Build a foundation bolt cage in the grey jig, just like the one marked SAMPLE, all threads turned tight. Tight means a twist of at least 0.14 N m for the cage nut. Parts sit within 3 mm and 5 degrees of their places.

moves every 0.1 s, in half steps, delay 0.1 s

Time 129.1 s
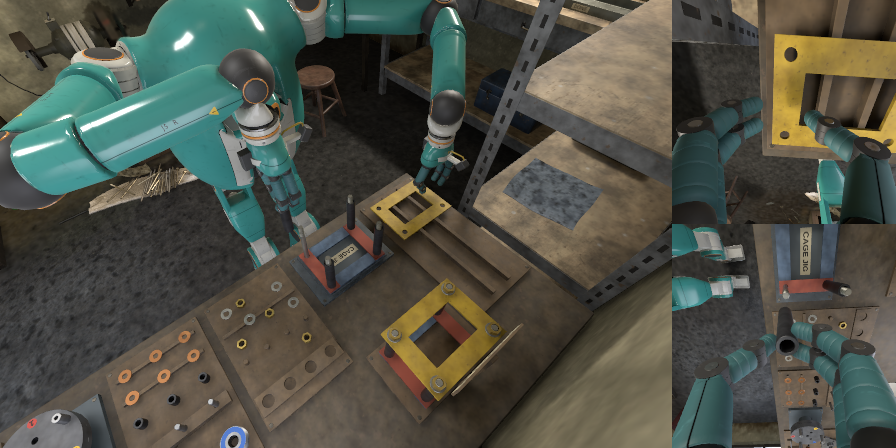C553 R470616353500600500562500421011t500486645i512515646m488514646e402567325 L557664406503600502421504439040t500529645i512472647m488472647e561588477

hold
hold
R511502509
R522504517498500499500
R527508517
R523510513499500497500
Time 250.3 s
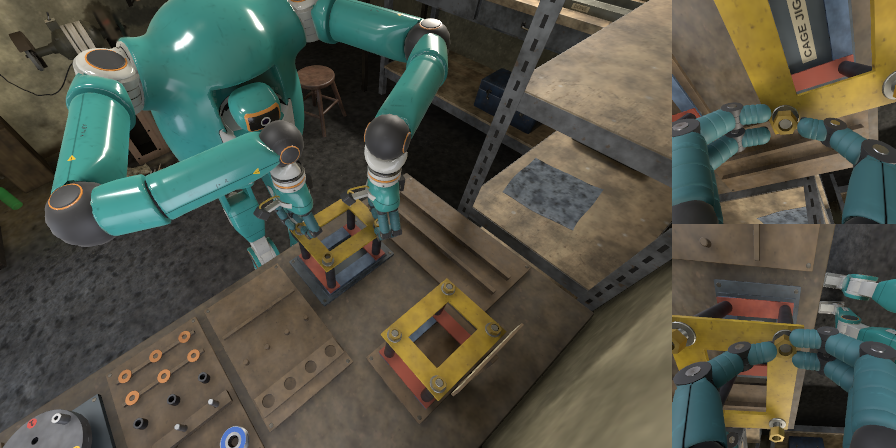C553 R475645356500600500436500577012t500485629i512513630m488515630e408589325 L519646359500600500462500593023t500521629i512481630m488480630e545584428

R499502502500614500500i500496498m500494497 L500500500500384500500e498494499
R499502502501614498500 L500500500499384502500
R501502503501614498500e500502500 L500498500499384502500
R501500503500614500500 L500500500500384500500
R502500501500614500500 L500500500500384500500
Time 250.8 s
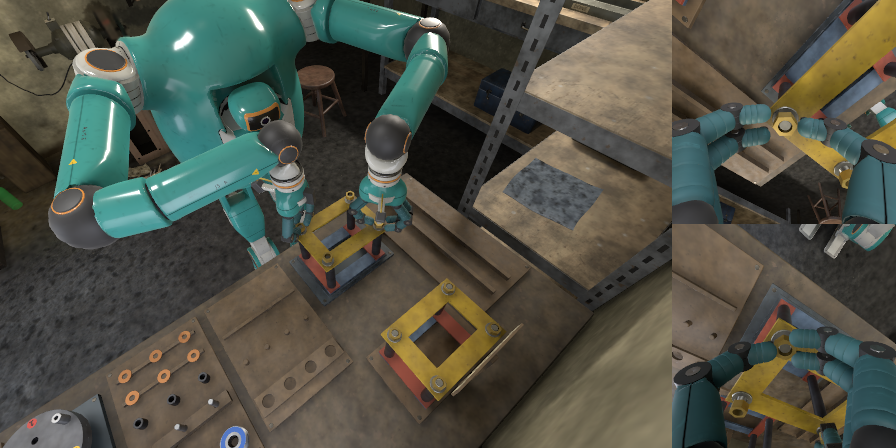C553 R475645356500600500538500593011t500485629i512513630m488514630e408591325 L519646359500600500400500509023t500521629i512481630m488480630e545583428

R502500501500614500500 L500500500499384502500
R502500501500614500500 L500500500499384502500
R503500502500614500500 L500500500500384500500
R503502502500614500500 L500500500500384500500
R502502501500614500500e502502501 L500500500499384502500
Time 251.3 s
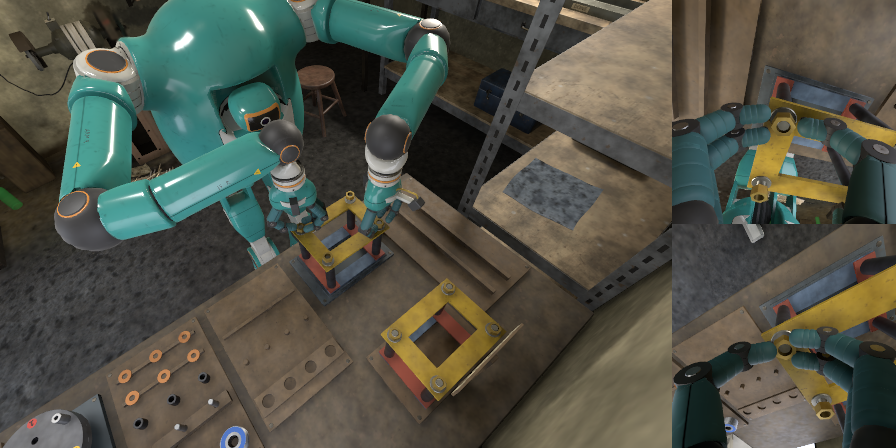C553 R475645357500600500599500511011t500485629i512513630m488514630e408593325 L519646359500600500446500416023t500521629i512481630m488480630e545584428

R503500499500614500500 L502500501499384502500
R503500499500614500500 L502500501501384503500
R503502499501614498500 L500500500502384501500
R503502499501614498500 L500500500500384500500
R501500498500612500500 L500500500500384500500e500494500
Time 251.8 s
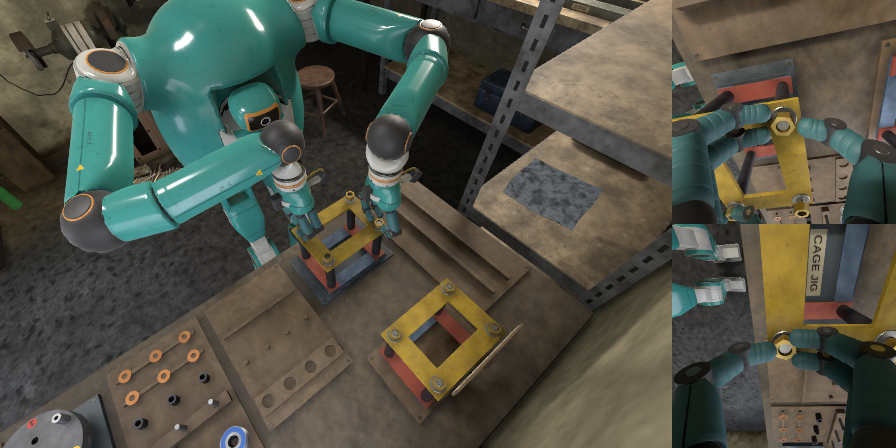C553 R476645357500600500557500418011t500485629i512513630m488514630e409595326 L519646359500600500551500414023t500521629i512481630m488480630e545584428

R501500498500612500500 L500502500499384502500
R503502499500614500500 L501500498499384502500
R501502498500614500500e502506501 L500500500500384500500
R501502498500606500500 L500500500500392500500
R501502498500566500500 L500500500499432502500
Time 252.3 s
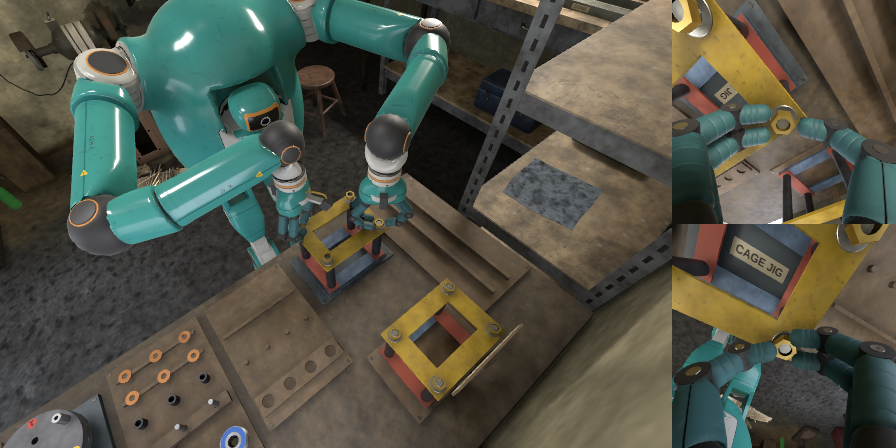C553 R476645356500600500455500411011t500485629i512513630m488514630e409598326 L519646359500600500600500506023t500521629i512481630m488480630e546584428

R501502498500524500500
L500500500500496500500
hold
hold
Rt500504498i500497499m500496498 Lt500496500i500504500m500504500
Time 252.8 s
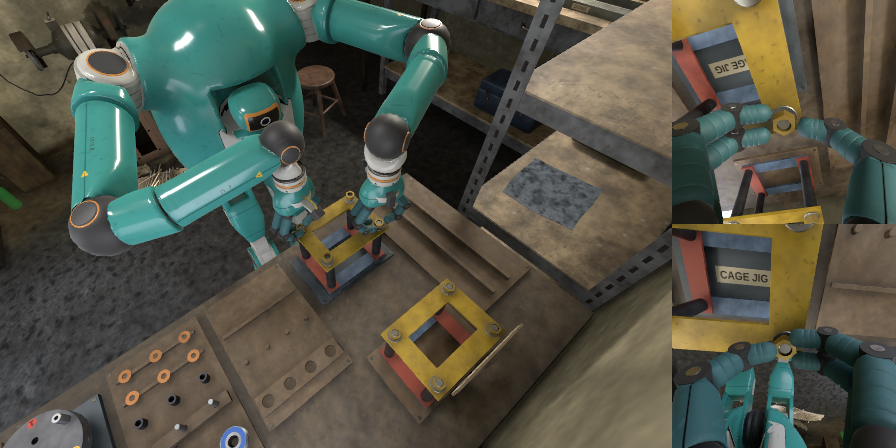C553 R476645356500600500431500428011t500485629i512513630m488514630e409598326 L519646359500600499593500535023t500521629i512481630m488480630e546584428

Rt500501499i500499499m500498499 Lt500495500i500505500m500505500
Rt500499500i500501500m500501500
Rt500498500i500502500m500502500 Lt500501500i500504500m500505500
Rt500497500i500504500m500504500 Lt500500499i500500499m500500499
R500500500t500496500i500504500m500504500 Lt500498498i500501499m500501499
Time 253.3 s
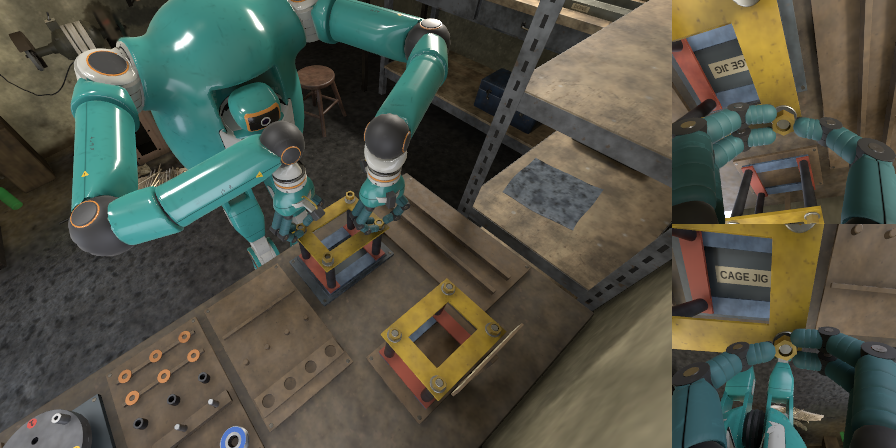C553 R476645356500600500431500428015t500483629i512514630m488516630e409598326 L519646359500600499594500535015t500518630i512486630m488486630e546584428

Lt500495497i500502498m500502498
Ri500502500 Lt500498499i500501500m500501500
Ri500502500 Lt500498500i500502500m500501500
Li500503500m500501500
R500500500500492500500i500501501 L500500500500508500500t500497499i500503499m500502499
R500500500500452500500 L501502498500548500500
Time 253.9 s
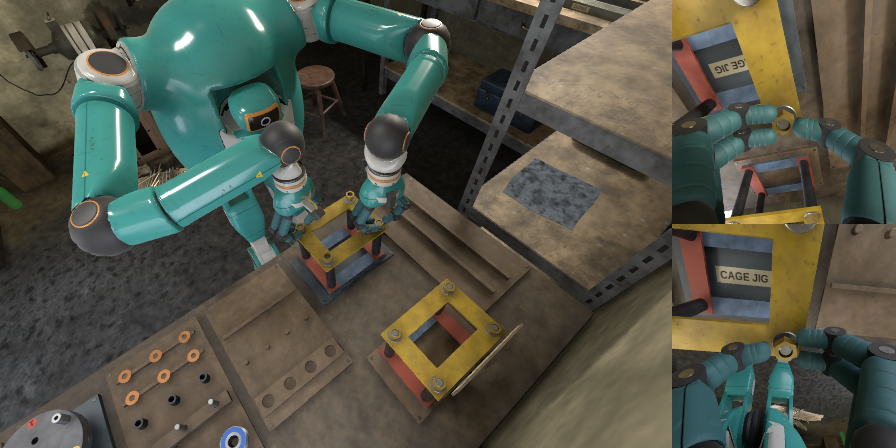C553 R476645356500600500431500428022t500480629i512519630m488519630e409598326 L519646359500600499594500535013t500516629i512486630m488486630e546584428

R500500500500408500500 L501502498500592500500t500496498i500504498m500503499
R500500500500388500500 L500500500501612498500
R499500502500384500500 L500500500501616498500t500495498i500505498m500504499
R499500502500382500500 L500502500501616498500
R499500502500382500500 L500502500501616498500t500495498
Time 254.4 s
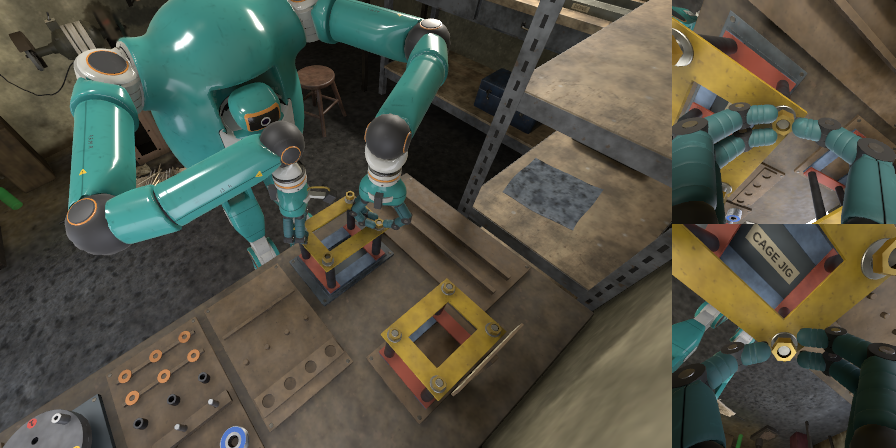C553 R476645356500600500503500400023t500480629i512519631m488519630e409597326 L519646359500600500591500458012t500516629i512487630m488487630e546584428

R499500502500382500500e501484498 L500502500500616500500t500494498i500506497m500505498
R499500502500384500500 L500502500500616500500
R500500500500384500500 L502502501501618498500
R500500500500382500500 L502502501501618498500
R498500499500382500500 L501502498500616500500
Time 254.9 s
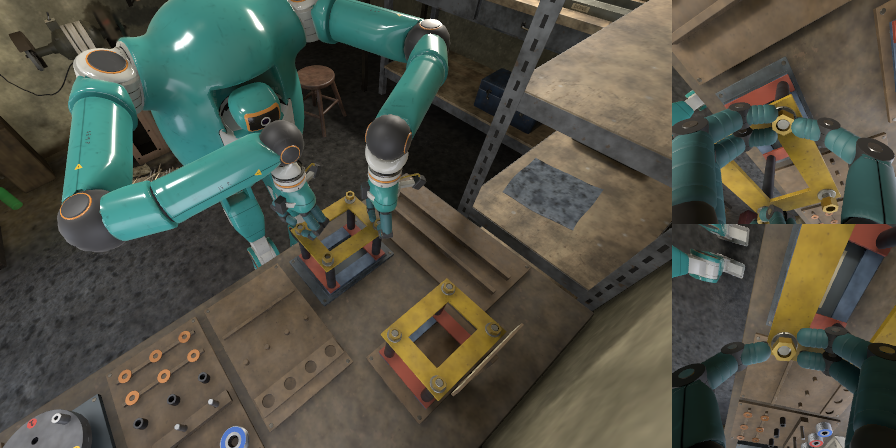C553 R476645357500600500591500458023t500480629i512519631m488519630e408594325 L519646359500600500504500400011t500515629i512487630m488487630e545584428

R498500499500384500500 L501502498498616499500
R498500499500384500500 L503502499498616499500
R499500497500382500500 L503502499500616500500
R501502498498382499500e501488498 L503502499501616498500
R501502498498384499500 L501502498501616498500
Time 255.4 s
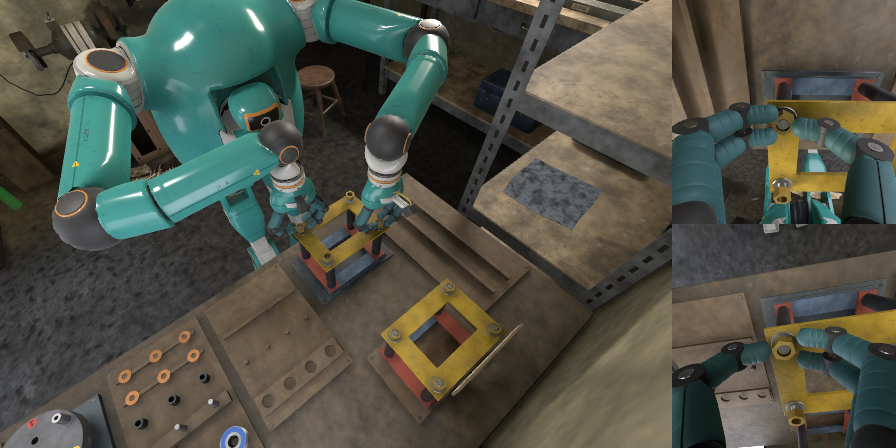C553 R475645357500600500578500563023t500480629i512519631m488519630e408592325 L519646359500600500413500451011t500515629i512487630m488487630e545584428

R501500498500384500500 L500502500500616500500
R501498498499382502500 L500502500500616500500
R501500498499382502500 L503502499500616500500
R501500498500384500500 L501502498500616500500
R501500498500384500500 L501502498500616500500
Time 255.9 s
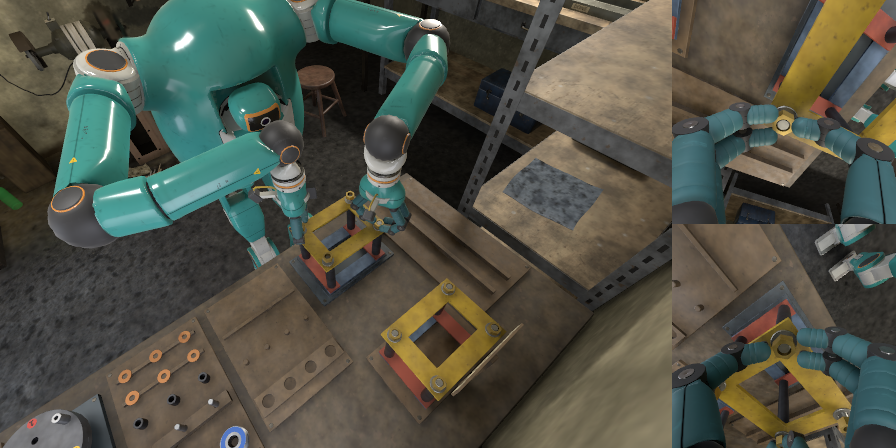C553 R475645356500600500479500598023t500480629i512519631m488519630e408590325 L519646359500600501417500555011t500515629i512487630m488487630e545584428

R501500498500382500500 L501502498500616500500
R501500498500382500500e500490500 L501502498500616500500
R501500498500392500500t500504501i500496500m500496500 L500502500500608500500t500496498i500505497m500504498
R501500498500432500500t500505501i500495500m500495500 L500502500500568500500t500499499i500502499m500501499
Ri500495500m500495500 L501502498500526500500t500501500i500499500m500499500
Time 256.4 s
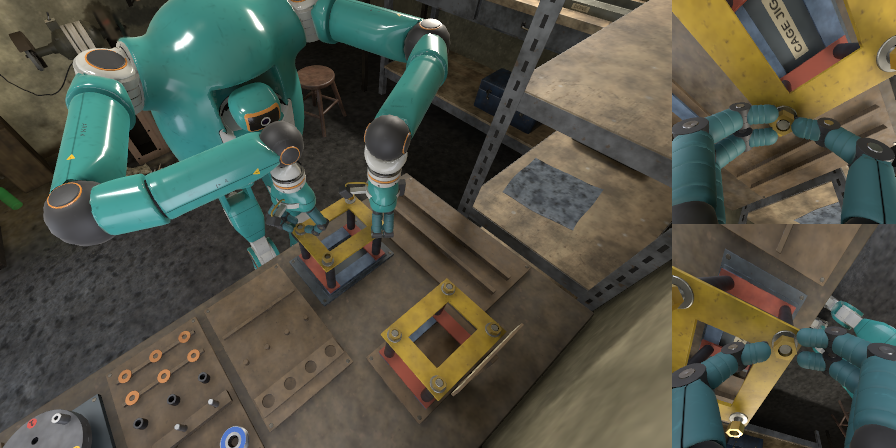C553 R475645356500600500404500527021t500480629i512518631m488518630e408588325 L519646359500600500509500600011t500515629i512487630m488487630e546584428

Rt500504500i500496500m500495500 Lt500502500i500498500m500497500
R502500501500500500500t500500499i500499499m500499499 Lt500503500i500496500m500496500
Rt500501497i500499498m500498498 L500500500t500504500i500495500m500495500
Rt500503497i500498498m500496497 Lm500497500
hold
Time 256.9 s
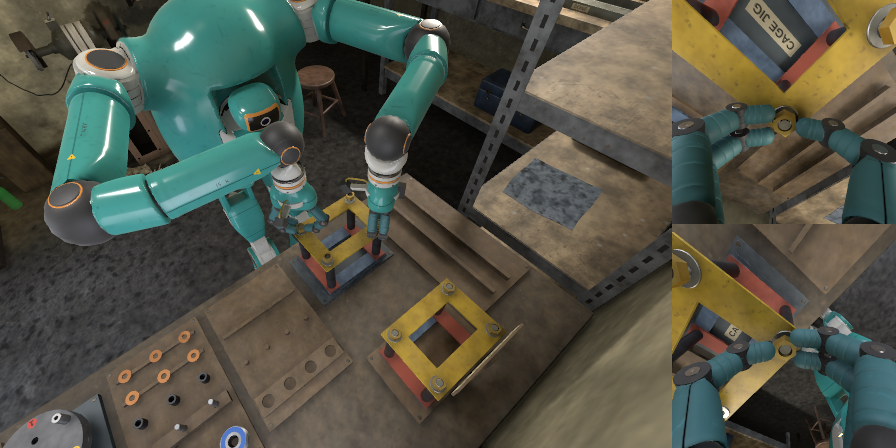C553 R476645356500600500401500517014t500484629i512513630m488516631e408588325 L519646359500600500520500598019t500519629i512484630m488483630e546584428

R500500500500508500500t500502500i500499500m500496499 L500500500500492500500
R500500500500550500500t500503499i500499500m500495498 L500500500500450500500i500499500m500499501
R498500499500594500500i500498500 L500500500500406500500
R498500499500612500500m500495498 L500500500500388500500
R497500501500616500500t500504499i500497499 L500500500500386500500t500499500m500499500
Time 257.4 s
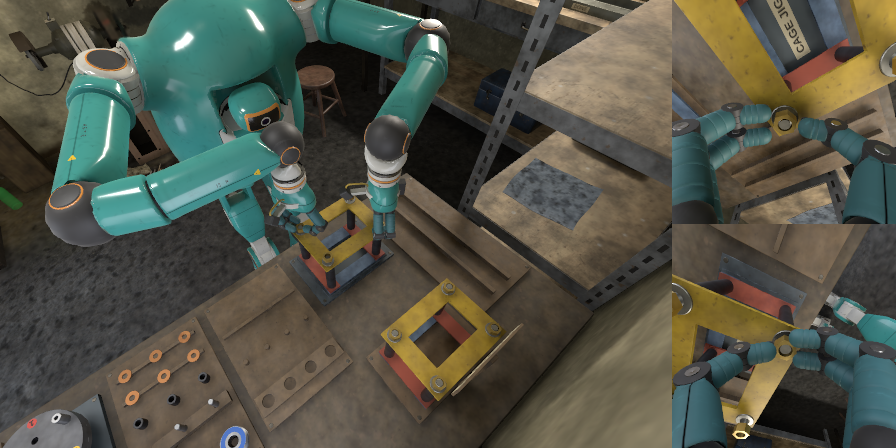C553 R475645356500600500414500551012t500485629i512512629m488515630e408589325 L519646359500600500483500599023t500521629i512481630m488481630e545584428

R499500502500618500500t500504498m500494498e500500500 L500500500499384502500e500494500
R499500502500618500500t500505498i500496499 L500502500499382502500
R499500502500618500500i500496498m500494497 L500500500500384500500
R501502503500616500500t500506498m500493497 L500500500500384500500
R502502501500616500500i500496498 L500500500499384502500
